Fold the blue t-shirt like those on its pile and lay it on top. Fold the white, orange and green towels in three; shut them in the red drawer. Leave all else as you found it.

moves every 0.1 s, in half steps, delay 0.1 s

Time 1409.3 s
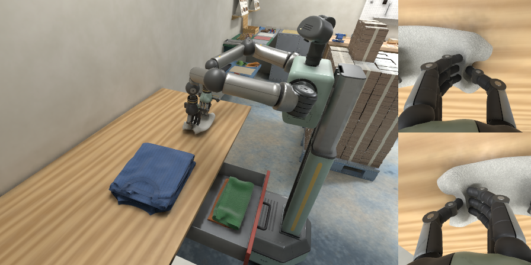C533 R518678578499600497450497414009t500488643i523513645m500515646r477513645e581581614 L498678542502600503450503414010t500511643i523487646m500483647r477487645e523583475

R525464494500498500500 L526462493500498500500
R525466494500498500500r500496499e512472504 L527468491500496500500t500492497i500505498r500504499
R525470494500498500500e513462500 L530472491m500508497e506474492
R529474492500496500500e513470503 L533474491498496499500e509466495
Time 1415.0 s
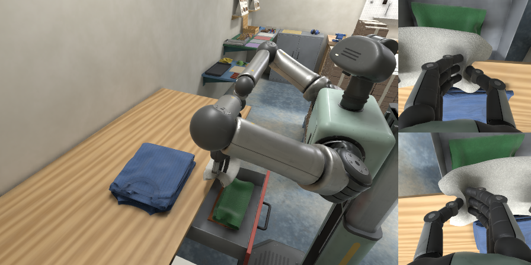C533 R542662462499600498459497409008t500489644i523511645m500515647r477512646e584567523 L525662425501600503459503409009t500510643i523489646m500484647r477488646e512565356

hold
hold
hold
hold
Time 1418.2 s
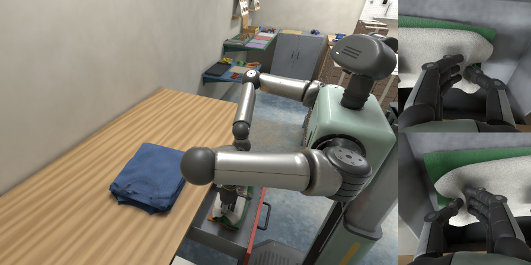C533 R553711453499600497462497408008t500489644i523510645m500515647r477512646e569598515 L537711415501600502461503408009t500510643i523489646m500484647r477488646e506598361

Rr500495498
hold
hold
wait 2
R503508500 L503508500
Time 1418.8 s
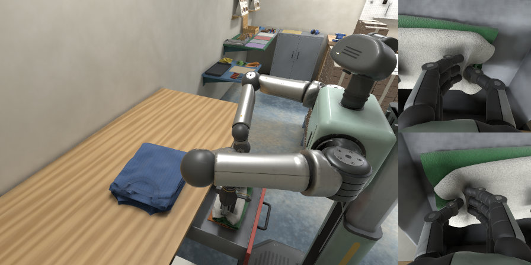C533 R553712453499600497462497408008t500489644i523510645m500515647r477512646e569599515 L537712415501600503461503408009t500510643i523489645m500484647r477489645e506599361

R503514500 L503516500i500504499r500504499
R502512501t500506497i500499500m500494498r500497499 L502514497t500495498i500502499m500506498r500502499
R502506504t500499500i500502501m500497500r500501500 L499506494t500502500i500498501m500503499r500499500
R503504505t500493501i500507502m500502500r500505501e499494502 L498504493500498500500t500508502i500493502m500499500r500495501
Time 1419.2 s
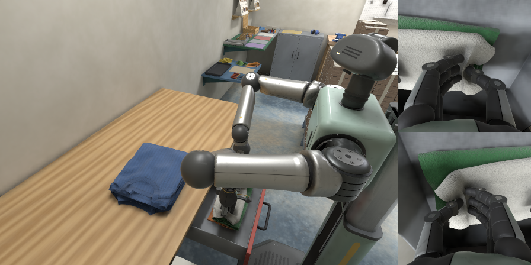C533 R553714453499600497462497408008t500489644i523510645m500514646r477512646e569601515 L537714415501600503461503408009t500510643i523490645m500484647r477488645e506600361

R504504508t500495501i500505502m500501500r500503501e500494500 L498504493t500507502i500494502m500501500r500496501
R504504508t500491501i500509502m500504500r500506501e503504502 L499504492t500510502i500490502m500497500r500493501
R505504507i500506502m500501500r500504501e503504505 L498504493t500507501i500492502m500499500r500495501
R505504507t500489501i500510501m500504500r500507500 L498506493t500510501i500489502m500496500r500492501
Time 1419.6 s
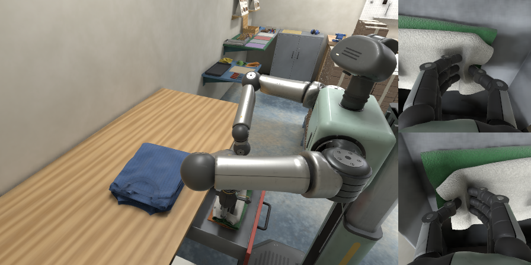C533 R554714454498600497462497408016t500484644i523514646m500517647r477516646e570600515 L537714414501600503462504408019t500518645i523485645m500481647r477484646e506601359

R505502507t500492501i500508501m500502500r500505500 L498504493t500507501i500491502m500499500r500494501
R505504507t500490501i500511501m500505500r500507500 L499504492t500505500i500488502m500496499r500491501
R505504507r500506501 L498504493t500501500m500498500
R503504505t500490501i500512501m500506500r500509501 L498504493t500502499i500487501m500496499r500490500
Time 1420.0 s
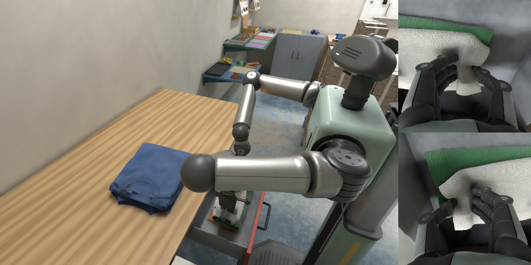C533 R554714456498600497462497408029t500476645i523521646m500522647r477521646e570600516 L536714413501600503462504408032t500525645i523479646m500476647r477477647e505601358

R503502505 L498504493i500489501r500493500
R505502504t500489500i500513500m500507499r500511500 Lt500504500i500486501m500496499r500490500
R505504504 L499504494t500503500i500489501m500498500r500493501
R505504507t500489499i500513500m500508499r500511500 L499504494t500506500i500488501m500496500r500491501
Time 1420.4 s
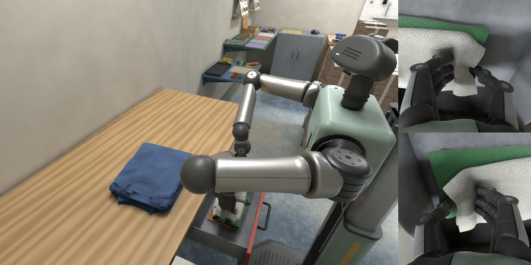C533 R554714457498600497462496408041t500469645i523529646m500528646r477528646e571599517 L536714412501600503462504408039t500527645i523470646m500471646r477470646e505600356

Rt500491499m500507500r500509500 L499504494m500496500r500492500
Rt500494500r500507501 Li500492501
R503502500t500501500 Li500495501m500499501r500496500
Rt500506501i500503501m500501501r500503501 L500502500i500497501
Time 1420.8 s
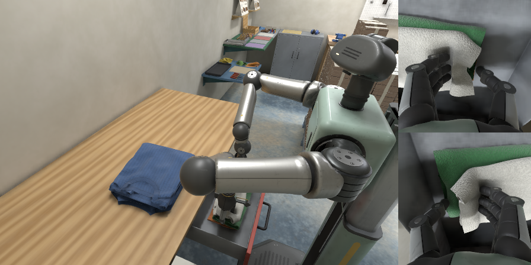C533 R555714458498600497462497408057t500460644i523536646m500535646r477535646e572599518 L536714411501600503462504408048t500532645i523463647m500466646r477465646e505600355

Ri500502501m500499501r500501501 Li500499501m500501501r500499501
Rt500505500i500501501m500498501r500500501 Li500500501m500502501r500500501
Rt500503500i500500502m500497501r500499501 Li500501501m500502501r500501501
Ri500499502m500497501r500499501 Li500501501m500502501r500502501
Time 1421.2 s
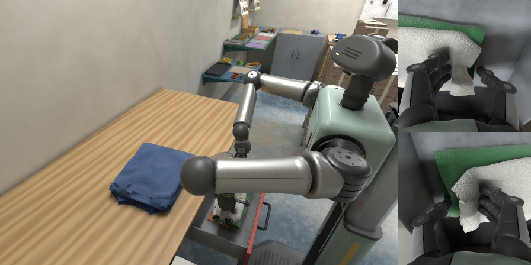C533 R555714458498600497462496408051t500466645i523536646m500534647r477535647e572599518 L535714411501600503462504408048t500533645i523464647m500467647r477465647e505600355

Ri500498501m500497501r500499501 Li500502500m500502500
Rm500497500r500498500 Li500502500m500502500r500502500
Ri500498500m500497500r500498500 Li500503500m500502500r500502500
Ri500499500r500499500 Li500501500
R503492502500500500500t500501500i500499500r500499500 L501494498500500500500t500499500m500501500
R505480507497500500500t500505499i500497499m500496499r500497499 L501482498503500500500t500496499i500502499m500502499r500503499
R505472507497500500500t500502500m500498500r500497500 L501474498503500500500t500499500i500502500m500501500r500503500
